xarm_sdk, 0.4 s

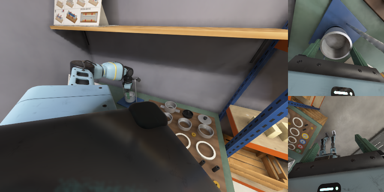R 431 -259 483, 0 -1 -100, 0 -100 1, 110. L 266 731 97, 0 0 -100, -51 -86 0, 89. Base. Head 64 38. Camera 86 78 598, 34 71 -62, 90 -44 0
right.set_servo_cartesian([431.5, -258.6, 483.2, 179.7, -0.2, 0.2])
right.set_gripper_position(850)
left.set_servo_cartesian([266.1, 730.6, 96.8, -180.0, -0.1, -30.5])
left.set_gripper_position(691)
base.move(0.0, 0.0, 0.0)
head.move(64.1, 38.0)

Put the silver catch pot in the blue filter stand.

right.set_servo_cartesian([431.3, -258.9, 483.4, 179.7, -0.2, 0.2])
left.set_servo_cartesian([265.8, 730.6, 93.5, -179.9, -0.1, -30.5])
left.set_gripper_position(622)
head.move(64.0, 38.1)
